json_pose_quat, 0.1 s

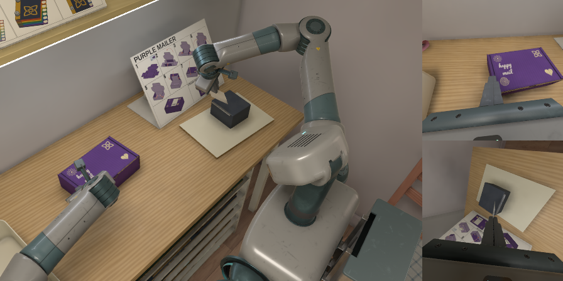R 559 -450 202, 13 -52 -85, -5 85 -53, 0. L 664 117 87, 65 -17 -74, -10 -98 14, 0. Base. Camera 10 509 1097, 33 -60 -73, -81 -57 10
{"right": {"position": [0.559, -0.450, 0.202], "rotation": [0.053, -0.043, 0.960, -0.273], "gripper": 0.000}, "left": {"position": [0.664, 0.117, 0.087], "rotation": [0.084, 0.931, -0.024, 0.353], "gripper": 0.000}, "base": [0.000, 0.000, 0.000]}

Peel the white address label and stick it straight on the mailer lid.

{"right": {"position": [0.578, -0.386, 0.199], "rotation": [0.093, -0.153, 0.952, -0.248]}, "left": {"position": [0.666, 0.115, 0.115], "rotation": [0.087, 0.935, -0.025, 0.344]}}
